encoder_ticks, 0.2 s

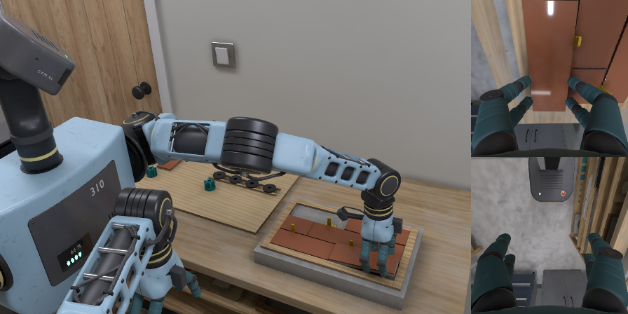R joints 91 23 -80 128 98 -98 15, 284 -21 212, 0 0 -100, 0 100 0, 112, tips 19 -66 131, 19 66 131, -19 66 131, -19 -66 131. L joints 106 -11 131 76 -114 -56 -144, 550 403 71, 9 2 -100, 0 100 2, 52, tips 19 34 131, 19 -35 131, -19 -35 131, -19 34 131. Torso joints 748. Base. Camera 676 -406 832, -44 73 -52, 88 47 -7
3088,2313,1143,3503,3161,934,2221,112,19,-66,131,19,66,131,-19,66,131,-19,-66,131,3252,1920,3533,2910,756,1416,415,52,19,34,131,19,-35,131,-19,-35,131,-19,34,131,748,0,0,2048

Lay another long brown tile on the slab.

3088,2313,1143,3504,3161,934,2222,112,19,-66,131,19,66,131,-19,66,131,-19,-66,131,3251,1921,3536,2915,759,1418,410,37,19,26,129,19,-22,129,-19,-22,129,-19,21,128,748,0,0,2048
